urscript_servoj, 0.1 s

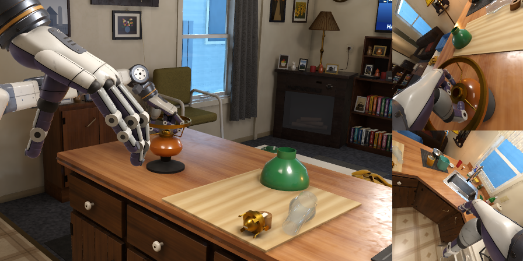R joints 2 124 27 110 112 -69 34, 459 -335 1294, 0 0 -100, 100 0 0, 96, tips 15 -12 123, 21 106 124, 4 106 125, -13 107 122, -28 104 102. L joints 64 80 -53 51 100 -65 -38, 511 718 1032, 0 2 -100, -100 6 0, 29, tips 18 -18 108, 16 -79 108, 7 -45 63, -10 -43 56, -21 -42 51. Torso joints 720. Base. Camera 566 -842 1449, 3 97 -25, 100 -2 3
servoj([0.0277, 2.1576, 0.4679, 1.9244, 1.9553, -1.2081, 0.5928]) # right
rq_move(0) # right
set_thumb([0.015, -0.012, 0.123]) # right
set_index([0.021, 0.106, 0.124]) # right
set_middle([0.004, 0.106, 0.125]) # right
set_ring([-0.013, 0.107, 0.122]) # right
set_little([-0.028, 0.104, 0.102]) # right
servoj([1.1228, 1.3891, -0.9291, 0.8880, 1.7491, -1.1414, -0.6630]) # left
rq_move(178) # left
set_thumb([0.018, -0.018, 0.108]) # left
set_index([0.016, -0.079, 0.108]) # left
set_middle([0.007, -0.045, 0.063]) # left
set_ring([-0.010, -0.043, 0.056]) # left
set_little([-0.021, -0.042, 0.051]) # left
set_torso([0.720])
set_base([0.000, 0.000, 0.0000])

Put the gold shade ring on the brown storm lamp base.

servoj([1.1240, 1.3888, -0.9291, 0.8881, 1.7473, -1.1435, -0.6623]) # left
rq_move(219) # left
set_thumb([0.018, -0.026, 0.106]) # left
set_index([0.017, -0.069, 0.106]) # left
set_middle([0.007, -0.045, 0.062]) # left
set_base([0.000, 0.000, 0.0001])
